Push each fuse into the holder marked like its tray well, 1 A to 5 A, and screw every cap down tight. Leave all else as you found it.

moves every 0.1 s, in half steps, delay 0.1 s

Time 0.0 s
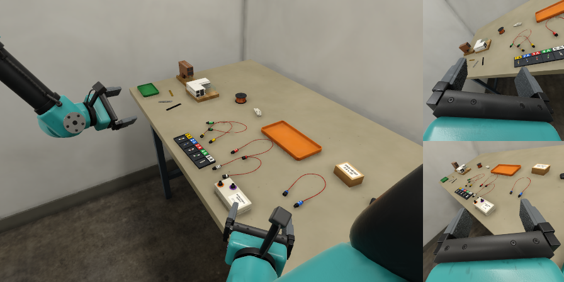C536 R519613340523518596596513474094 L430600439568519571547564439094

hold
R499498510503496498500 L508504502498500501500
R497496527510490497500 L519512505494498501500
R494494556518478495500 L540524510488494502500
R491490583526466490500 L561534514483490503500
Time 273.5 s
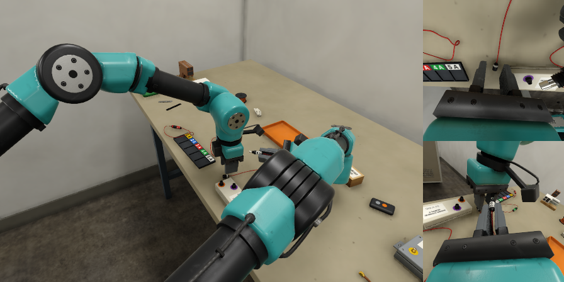C536 R529626405406502533528450582009 L507642408499600504527504404029

hold
hold
hold
hold
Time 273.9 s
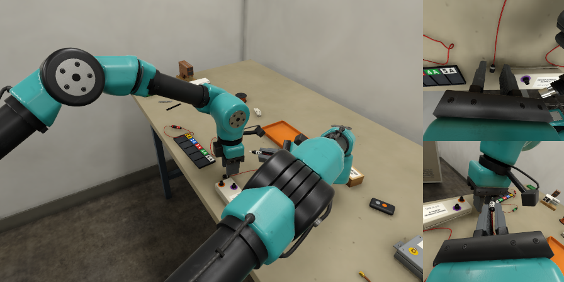C536 R529626405406502533528450582009 L508642408500600500526500403029

L500506500500500500492
L499512498
L499520498
L497524499
L497526499
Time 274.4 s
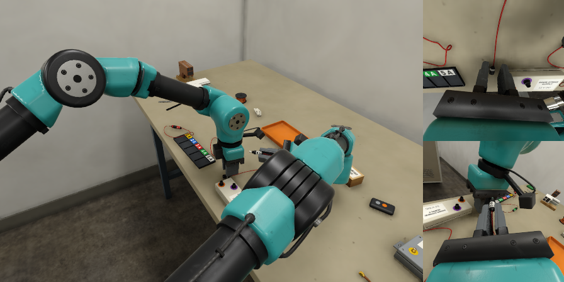C536 R529626405406502533528450582009 L508645407500600500526500403021

L500522500
L500516500
L500508500
L500504500
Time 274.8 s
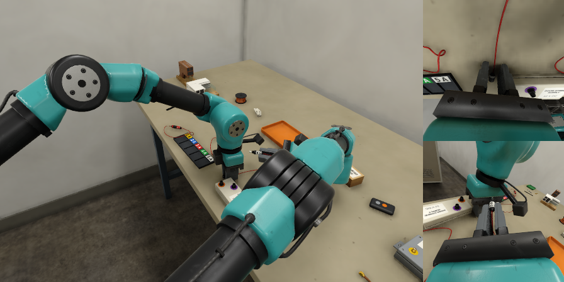C536 R529626405406502533528450582009 L508650407500600500526500403021

L500502500500500500479
hold
hold
hold
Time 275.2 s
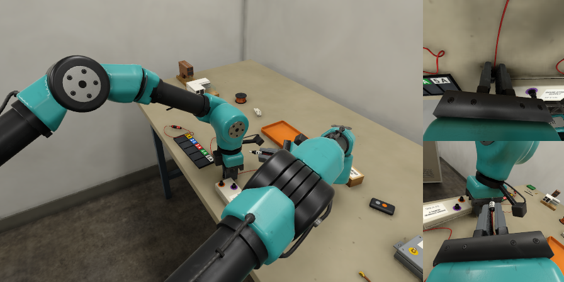C536 R529626405406502533528450582009 L508650407500600500526500403011

hold
hold
L500492500
L500480500500498500500
L500460500502490499500
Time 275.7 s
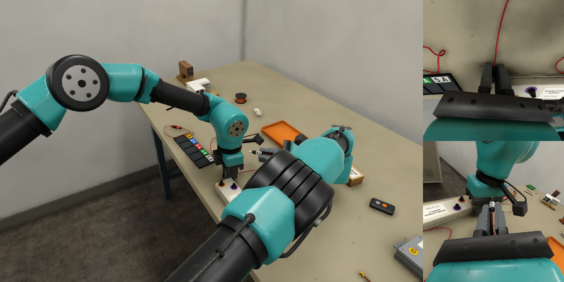C536 R529626405406502533528450582009 L508649407500600500526500404011

R500500500502500499500 L501442502502478499500
R500496500508500498500 L502424503503460498500
R501490502518500495500 L502414503503446498500
R501482502533502489500 L502412503505436497500
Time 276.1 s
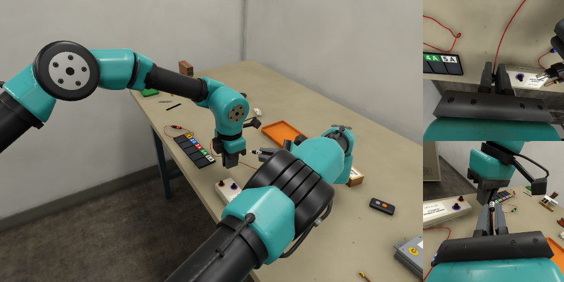C536 R529626405406501533527446580009 L508635408501600502548502412011

R501476502546502484500 L502416503505432497500
R501470502553502480500 L502422503504430495500
R500470504556502478500 L502430503504430495500
R502470503556502480500 L502440503504430495500
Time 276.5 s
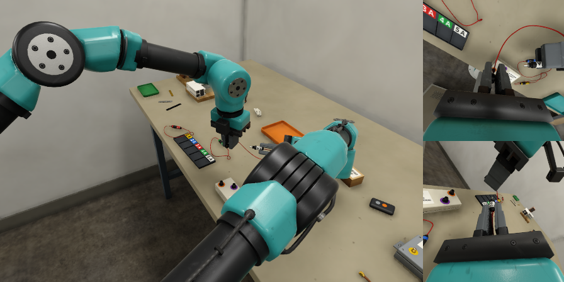C536 R529620406406502535519419555009 L508617409501600507585502448011

R501474502549502482500 L502452503503432496500
R501480502536502487500 L502462503503430496500
R499486503523502492500 L502470503501428497500
R500494500511500496500 L502484503501430497500
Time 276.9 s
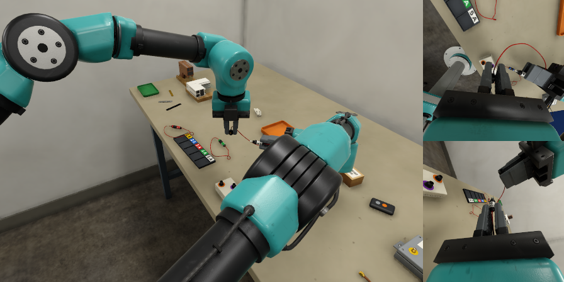C536 R530615406407501537508403524009 L509606409499600509600500506011

R500498500 L500494504502430499500
L500504504501430502500
L501512502501430502500
L501522502504430503500
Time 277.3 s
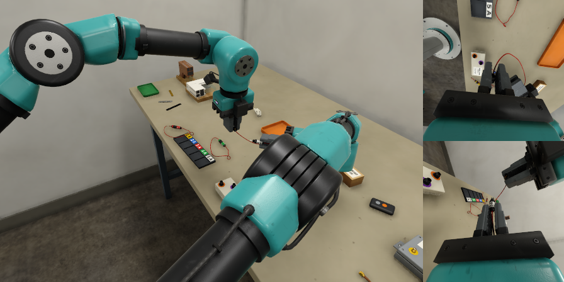C536 R530615406407501536508403522009 L509607410493599509583501556011

L501526502504432503500
L503530501502436503500
L507528501502442503500
L514526497502458503500
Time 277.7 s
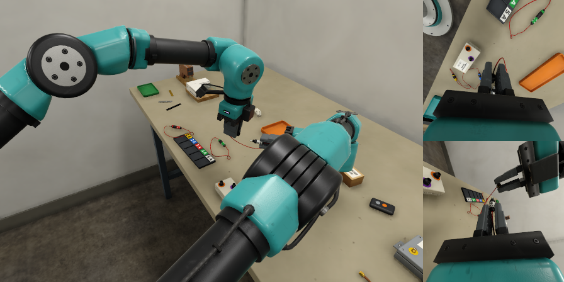C536 R530615406407501536508403522009 L509612410488599507551500586011

L519516494501476502500
L518510492501488502500
L513504495
hold
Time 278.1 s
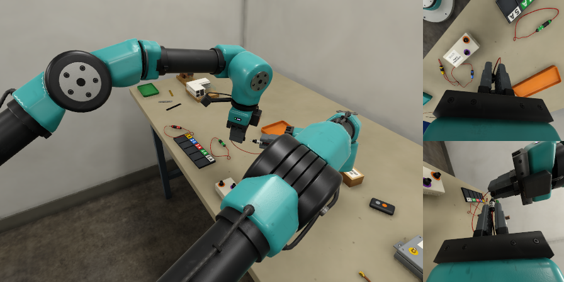C536 R530615406407501536508403522009 L513615409484599505536500593011

L502500499
hold
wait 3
L503500498499498498500
L509502495
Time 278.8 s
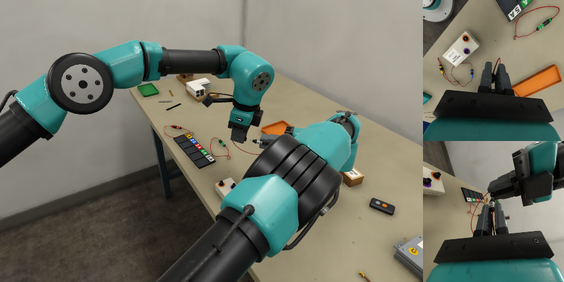C536 R530615406407501536508403522009 L514615409485599505536500593011

L512502493501498497500
L514502492
L517500493499500498500
L517500493
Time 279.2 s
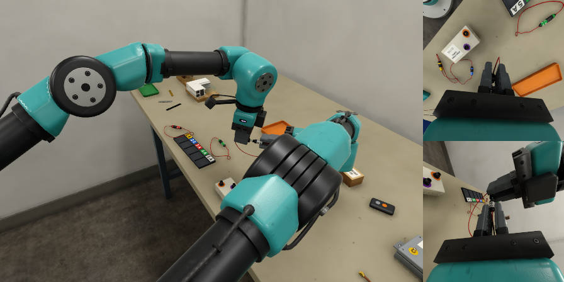C536 R530615406407501536508403522009 L516615407486599505534500594011

L513498495
L510500497
L506500499
L503500498
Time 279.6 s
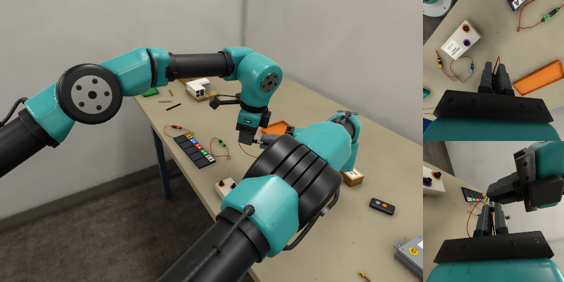C536 R530615406407501536508403522009 L519615407486599505535500594011

hold
hold
R496502500470500512500
R495506498436502524500
R494508497417502532500
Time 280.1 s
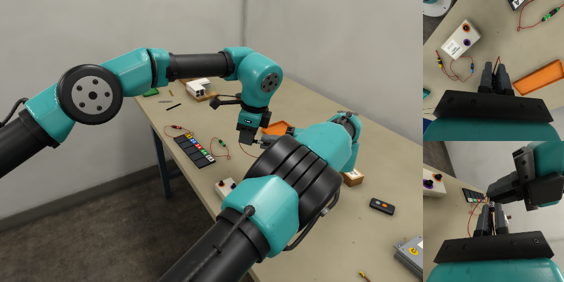C536 R530615406407501536511406531009 L519615407486599505535500594011

R494508497406500536500
R493506495400500538500
R492504493400500538500
R493502492402500538500
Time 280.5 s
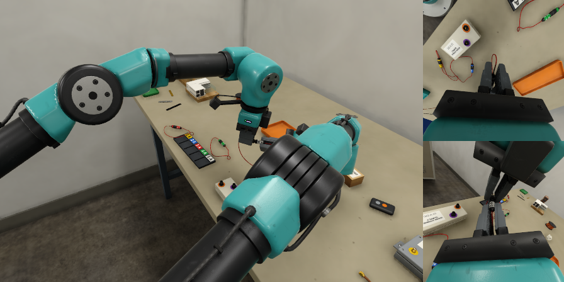C536 R529617404407502536532461586009 L519615407486599505535500594011

R493502492400500538500
R493498492400500538500
R493496492401502537500
R493494492400502538500
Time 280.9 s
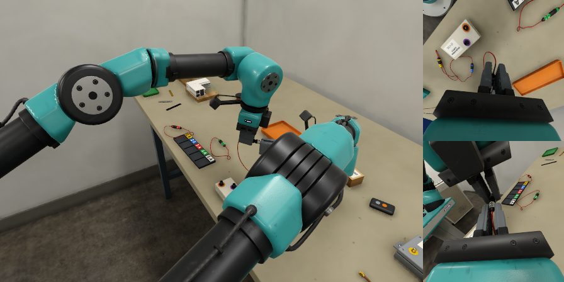C536 R529617402406502535533539586009 L519615407486599505534500594011

R494492494401500539500
R495492496401500539500
R496492497402500538500
R497490499404500537500
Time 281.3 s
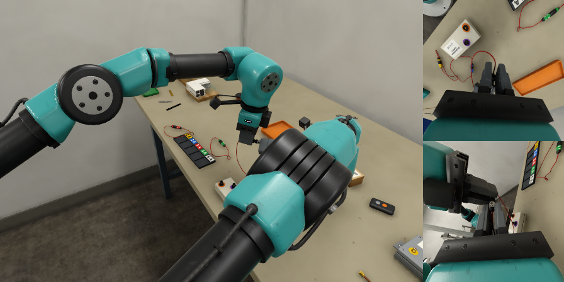C536 R528615401406501535517589542009 L519615407486599505534500594011

R498492501421500530500
R498494501445500521500
R498496501468500513500
hold
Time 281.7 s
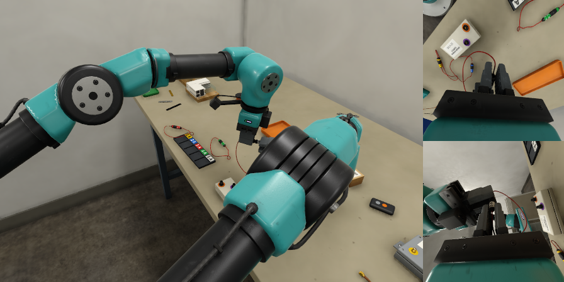C536 R528614401406501534495599485009 L519615407486599505534500594011

hold
R498500501500500500500
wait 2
R498500501500500500514
hold
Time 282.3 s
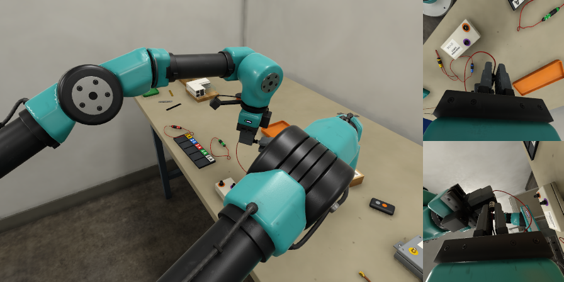C536 R528613401406500535493598480009 L519615407486599505534500594011

hold
hold
R500502500517500493500
R500506500545500482500
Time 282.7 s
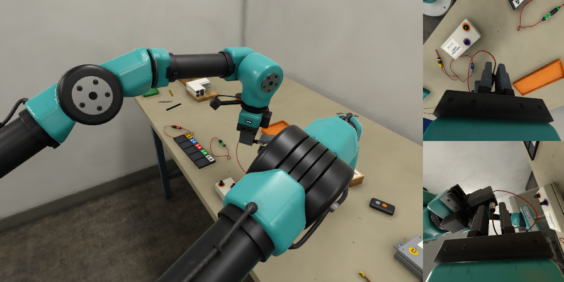C536 R528613401406500535493598480023 L519615406487599505535500594011

R500508500569500473500
R501510502587500467500
R502510503594498464500
R503510505596498463500
